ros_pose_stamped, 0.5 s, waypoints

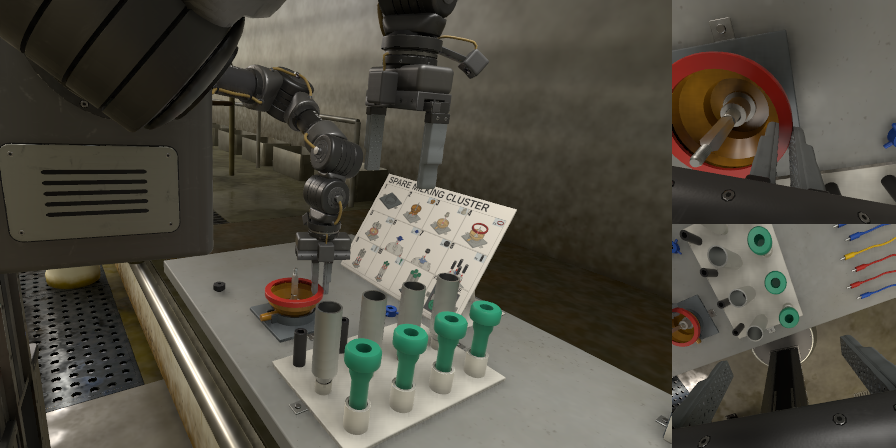R 373 -103 380, 0 0 -100, 0 -100 0, 110. L 430 214 64, 0 0 -100, 97 -25 0, 12. Base. Camera 63 -543 460, 44 85 -29, 89 -44 7
right_pose: {position: {x: 0.3726, y: -0.1026, z: 0.3795}, orientation: {x: -1.000, y: 0.000, z: 0.000, w: 0.000}}
right_gripper: {position: 0.1100}
left_pose: {position: {x: 0.4301, y: 0.2135, z: 0.0635}, orientation: {x: 0.792, y: 0.611, z: 0.001, w: 0.002}}
left_gripper: {position: 0.0124}
base: {forward: 0.0000, left: 0.0000, turn_left: 0.000}

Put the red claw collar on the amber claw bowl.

right_pose: {position: {x: 0.3724, y: -0.1030, z: 0.3787}, orientation: {x: -1.000, y: 0.000, z: 0.001, w: 0.000}}
left_pose: {position: {x: 0.4301, y: 0.2135, z: 0.0535}, orientation: {x: 0.792, y: 0.611, z: 0.001, w: 0.003}}
left_gripper: {position: 0.0001}
base: {forward: 0.0002, left: 0.0000, turn_left: 0.000}
